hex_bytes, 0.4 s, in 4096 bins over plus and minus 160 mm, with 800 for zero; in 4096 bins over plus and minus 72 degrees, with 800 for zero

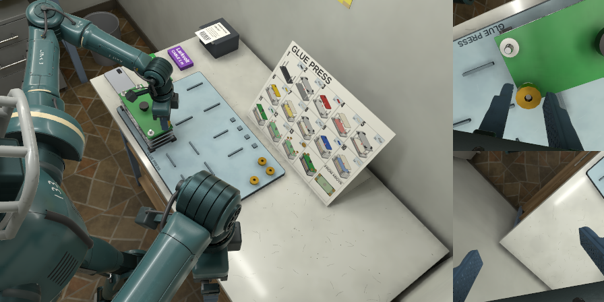R -4 617 195, 0 100 0, -7 0 100, 110. L -149 942 723, 0 100 0, 1 0 100, 35. Base. Camera 1054, 3 84 55, 100 -4 0

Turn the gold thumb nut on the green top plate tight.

8008008008008008000008038018328048012C5AE9800800800
